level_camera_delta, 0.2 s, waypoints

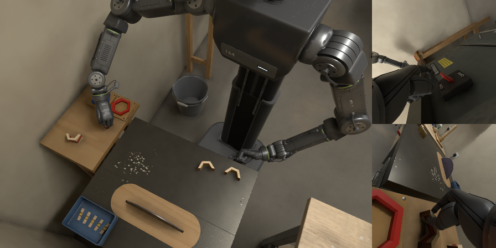R -350 948 534, -21 97 -16, 44 -5 -90, 0, tips 12 29 104, 14 46 106, 6 37 56, -8 33 51, -18 33 46. L 194 1058 377, -66 26 -70, 72 0 -69, 0, tips 28 -65 79, 24 -92 102, 4 -33 53, -8 -31 49, -19 -31 46. Base. Camera 1878, -2 87 49, 100 2 0

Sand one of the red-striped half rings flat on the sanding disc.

R498479490499500501501t502513496i502487495m500501496r500501497l500501498 L500500500500500500500t500500501i500500500m500500501r500499500l501501500 B500500500
